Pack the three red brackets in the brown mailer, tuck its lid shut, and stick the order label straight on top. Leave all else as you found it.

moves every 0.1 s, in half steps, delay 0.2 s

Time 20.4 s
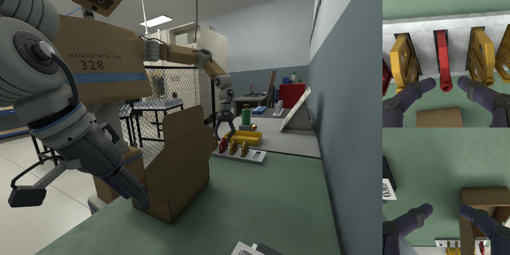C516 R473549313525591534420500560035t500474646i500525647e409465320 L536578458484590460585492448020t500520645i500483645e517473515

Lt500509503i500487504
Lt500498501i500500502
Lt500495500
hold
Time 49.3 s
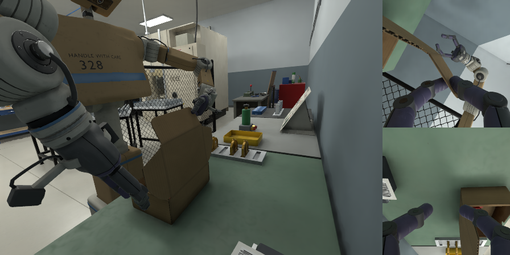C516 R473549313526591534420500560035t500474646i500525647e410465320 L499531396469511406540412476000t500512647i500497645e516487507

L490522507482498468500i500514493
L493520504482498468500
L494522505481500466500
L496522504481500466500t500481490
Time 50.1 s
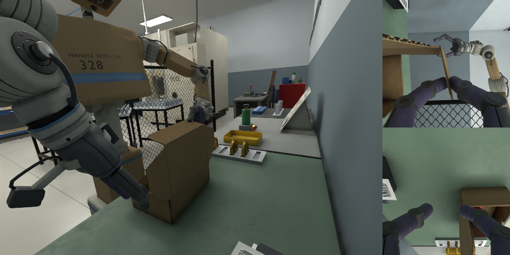C516 R473549313526591534420500560035t500474646i500525647e409465320 L497540398472498404495400504000t500510646i500496645e511499503

L501522499482500468500
L504522499482500468500
L506522497480498469500
L507522496479498468500
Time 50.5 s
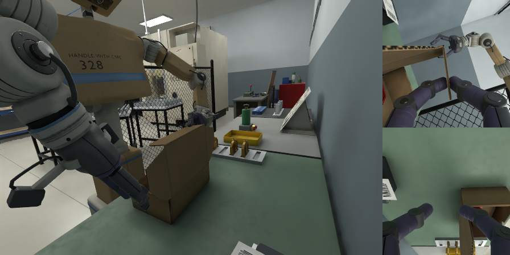C516 R473549313526591534420500560035t500474646i500525647e409465320 L498544397470491405471406518000t500510646i500496645e507506498

L509520495481500466500
L510518493483500469500
L510516493483498472500
L506512497488498481500
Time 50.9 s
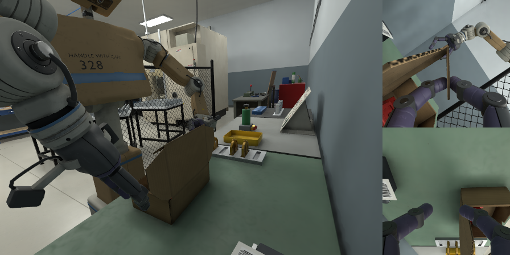C516 R473549313526591534420500560035t500474646i500525647e409465320 L500548396467484407450419532000t500510646i500496645e500515491

L501506499
L496498501504500507500
L491492505513500521500
L490488507518500527500
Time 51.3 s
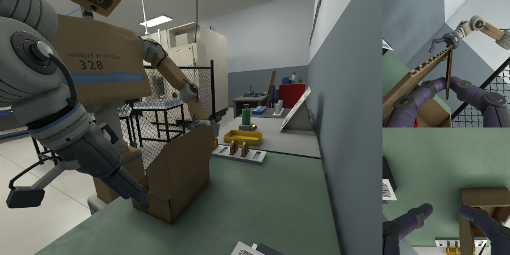C516 R473549313526591534420500560035t500474646i500525647e409465320 L501550395466482408442427536000t500510646i500496645e496518487

L488486508520500531500
L488486508521500532500
L488484508521500532500
L490484507521500532500
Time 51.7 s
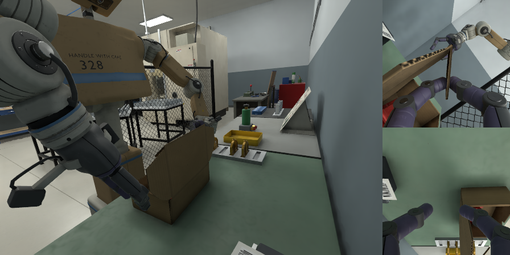C516 R473549313525591534420500560035t500474646i500525647e409465320 L500548396469487406458413526000t500509646i500496645e504510494

L490484507519502534500
L491482505519502534500
L494480505521500532500e523466511
L496480504521500532500t500481490
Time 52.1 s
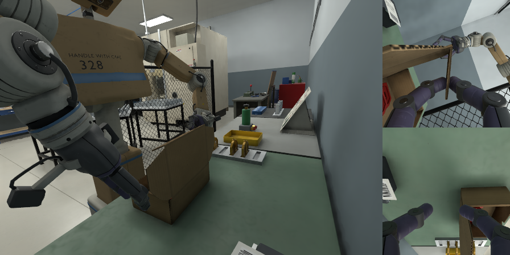C516 R473549313525591534420500560035t500474646i500525647e409465320 L498545397471493404480403513000t500509646i500495646e509503500

L496480504520502531500
L496482504518502529500
L497484503517500528500
L499486501513500521500
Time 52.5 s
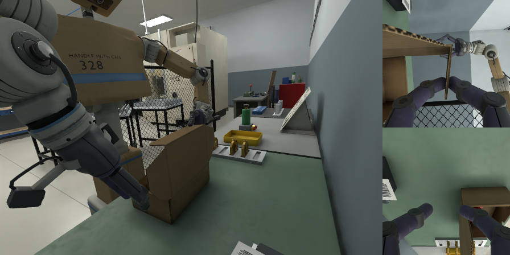C516 R473549313525591534420500560035t500474646i500525647e409465320 L497541398472501404504400498000t500508645i500494646e513496503

L499488501508500515500
L497494503504500507500
hold
hold
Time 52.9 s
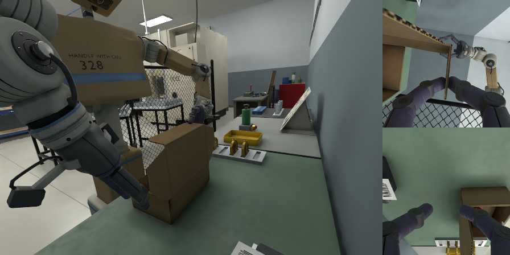C516 R473549313525591534420500560035t500474646i500525647e409465320 L497539398472505404518402490000t500508645i500494646e514494505

L499496501501502501500t500487493i500513494
Lt500495498i500505498
L500494503504500504500t500501500i500499500
L502492509505500509500t500503500i500497500
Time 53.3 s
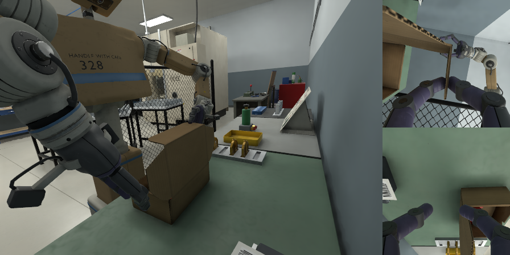C516 R473549313525591534420500560035t500474646i500525647e409465320 L497539398471505405519402489000t500508645i500494646e514493504

L510490520508500515500t500505500i500495500
L518490532512500519500t500515500i500483500
L526492541516498521500t500517499i500486500
L532492544520496522500t500509500
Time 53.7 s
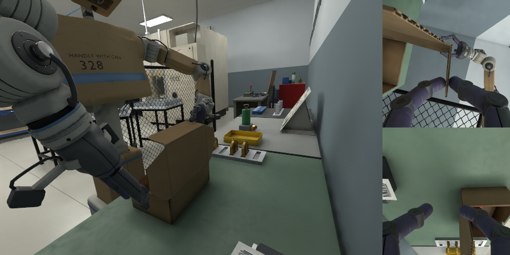C516 R473549313525591534420500560035t500474646i500525647e409465320 L499538400470508405527405484006t500513646i500490646e514490508

L528494537523494520500t500501500i500496500
L525498526526490517500
L523500517529488517500
L522502515530486516500
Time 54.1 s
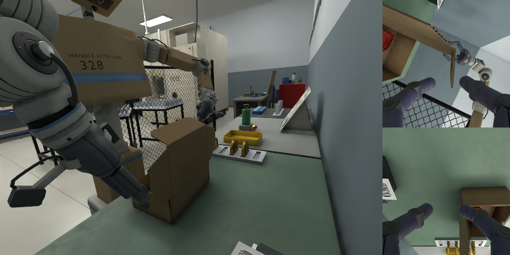C516 R473549313525591534420500560035t500474646i500525647e409465320 L506538409473518406542414471030t500525646i500478646e515483516

L520502514529486514500
L522502513529486514500
L522500513530486516500
L522500513530488516500
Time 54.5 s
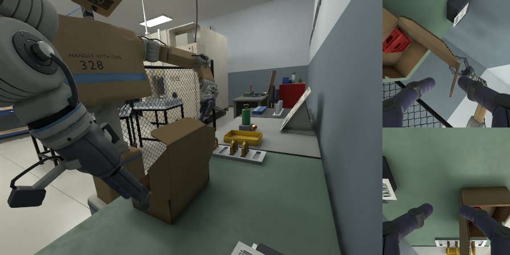C516 R473549313525591534420500560035t500474646i500525647e409465320 L511539412479535409555427459029t500524646i500478646e515477520

L522502513530488516500
L523502511532486515500e512466484
L523500511532486515500e514468477
L522502513532488515500
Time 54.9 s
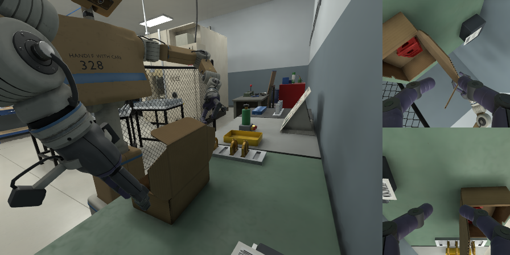C516 R473549313525591534420500560035t500474646i500525647e409465320 L517541415483552417568445451029t500524646i500478646e516471519

L522504510529488514500
L524504506530488513500
L530510492533490513500
L537516472533494510500
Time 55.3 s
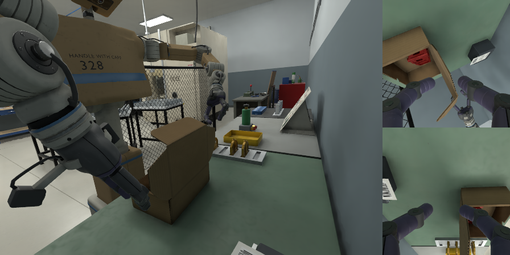C516 R473549313525591534420500560035t500474646i500525647e409465320 L523542418483568428578464448029t500524646i500478646e519466514

L547522450535500509500
L552528438535504506500
L549528438534504505500
L542526441530504503500
